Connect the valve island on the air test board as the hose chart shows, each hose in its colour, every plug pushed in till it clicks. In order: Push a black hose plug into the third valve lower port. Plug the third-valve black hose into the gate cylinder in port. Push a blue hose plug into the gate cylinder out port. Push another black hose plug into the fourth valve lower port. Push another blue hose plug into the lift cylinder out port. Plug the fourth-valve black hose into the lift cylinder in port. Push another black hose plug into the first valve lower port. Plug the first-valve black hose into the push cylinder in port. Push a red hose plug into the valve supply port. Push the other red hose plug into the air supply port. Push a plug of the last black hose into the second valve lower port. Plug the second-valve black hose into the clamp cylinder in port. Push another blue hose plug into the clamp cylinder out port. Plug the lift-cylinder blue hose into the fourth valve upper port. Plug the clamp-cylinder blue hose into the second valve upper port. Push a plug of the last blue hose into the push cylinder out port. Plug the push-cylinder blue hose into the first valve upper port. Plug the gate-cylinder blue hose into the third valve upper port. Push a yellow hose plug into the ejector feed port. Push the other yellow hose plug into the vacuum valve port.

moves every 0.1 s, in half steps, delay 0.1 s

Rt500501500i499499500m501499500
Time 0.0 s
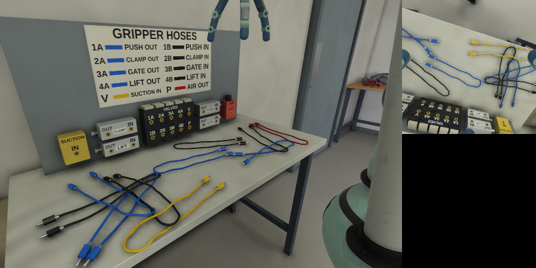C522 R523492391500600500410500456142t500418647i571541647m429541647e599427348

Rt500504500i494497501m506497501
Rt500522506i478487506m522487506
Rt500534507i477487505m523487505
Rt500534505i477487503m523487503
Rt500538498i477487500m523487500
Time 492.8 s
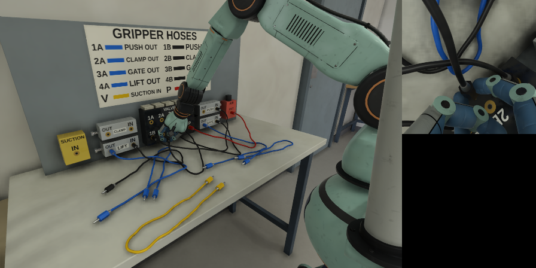C522 R464590460459586531432448552019t500528599i512507643m489495640e532470403

hold
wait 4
Rt500500502i495497501m496502504
Rt500500499m494503504
Rm494504504
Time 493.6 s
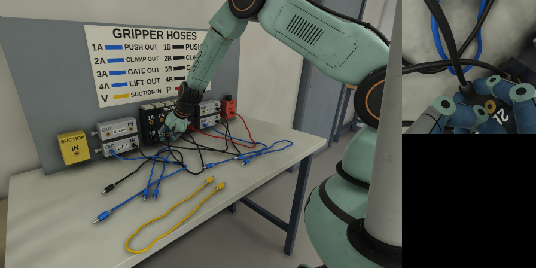C522 R464590460459586531432448552020t500527600i512507644m488495640e532470403

Rm495505504
Ri496497499m498505503
Ri496497499m503504500
hold
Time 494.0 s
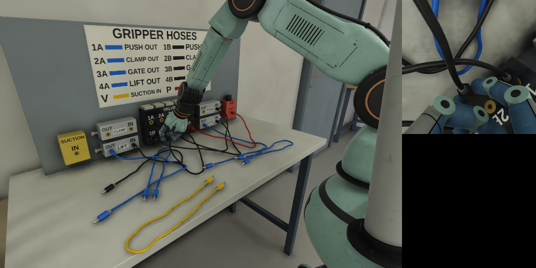C522 R464590460459586531432448552022t500527598i509506646m481498645e532470403

hold
hold
hold
hold
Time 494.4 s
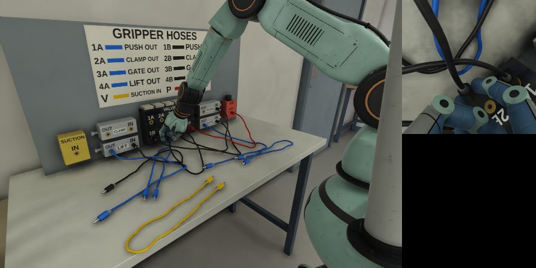C522 R464590460459586531432448552022t500527598i509506647m482500645e532470403

Ri489493493m515503495
hold
Ri488494493
Rm513501496
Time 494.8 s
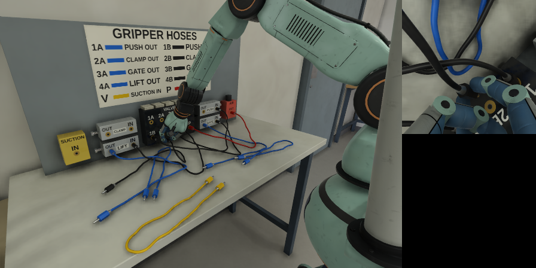C522 R464590460459586531432448552020t500527598i510503646m484501644e532470403

Ri487497494
Rt500500501m513499495
Rt500500502i487498494
hold
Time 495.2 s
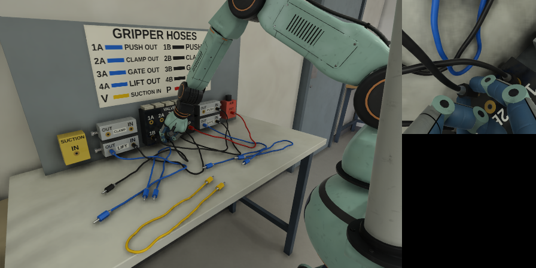C522 R464590460459586531432448552020t500528599i510503646m484501645e532470403

hold
hold
hold
hold
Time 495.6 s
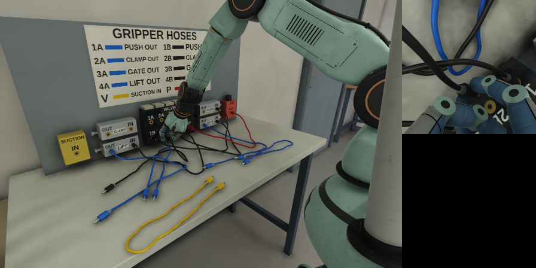C522 R464590460459586531432448552020t500527600i510504647m484501645e532470403

hold
hold
hold
hold
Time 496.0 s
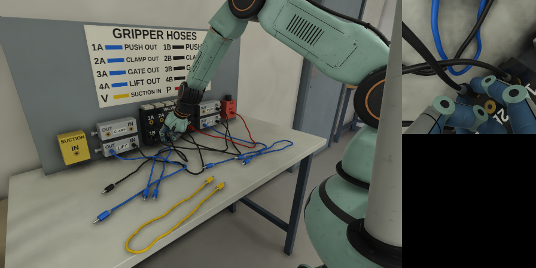C522 R464590460459586531432448552020t500528600i510504647m484501645e532470403

hold
hold
hold
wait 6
R501500502
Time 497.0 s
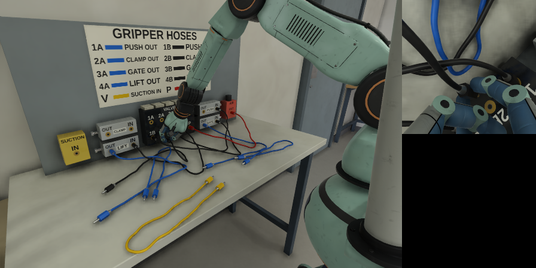C522 R464590460459586531432448552020t500528600i510504647m484501645e532470403

R503500503 B499502500
R504500507 B499503500
R504500507 B498505500
R506500511 B498506500
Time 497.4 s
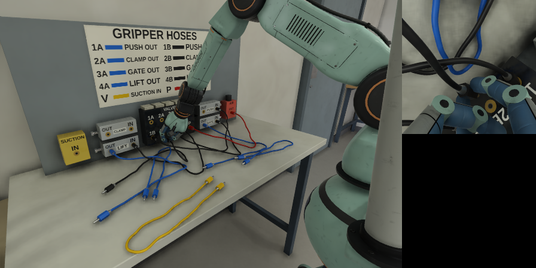C522 R464590460458586531432448552020t500527600i510504647m484501645e532470403

R506500513 B497507500
R507500515 B497508500
R508500518 B496509500
R509498520 B496511500
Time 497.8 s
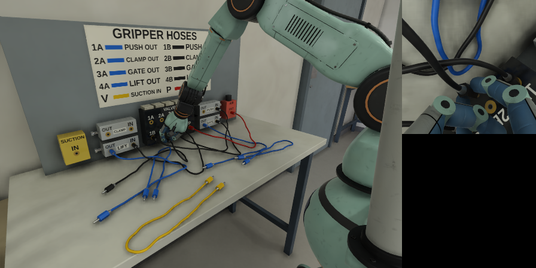C522 R464590460458586531432448552020t500528600i510504647m484501645e531471401

R511498522 B496512500
R511500522 B495512500
R512500523 B495512500
R514498525 B495513500
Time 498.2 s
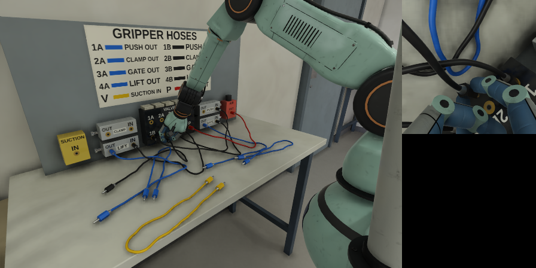C522 R464590460459586531432448552020t500528600i510504647m484501645e530471399

R515500527 B494515500
R513502527 B494515500
R515500527 B494515499
R516500529 B494515499
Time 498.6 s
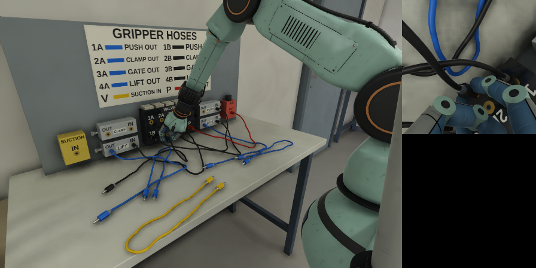C522 R464590460459586531432448552020t500527600i510504647m484501645e529473396

R514500529 B494515500
R514500529 B494515500
R516498529 B494516500
R516498529 B494515500
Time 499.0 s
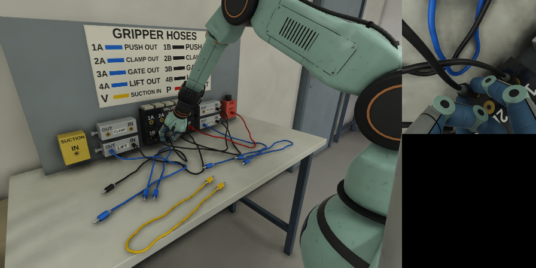C522 R464590460458586531432448552020t500528600i510504647m484501645e527474393

R515500527 B494515500
R515502527 B495514500
R513500525 B495513500
R510500524 B495513500
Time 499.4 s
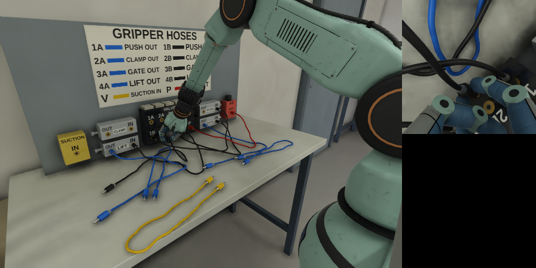C522 R464590460459586531432448552020t500527600i510504647m484501645e526476389

R511500522 B495512500
R513500519 B496511500
R511500520 B496510500
R508500518 B496509500
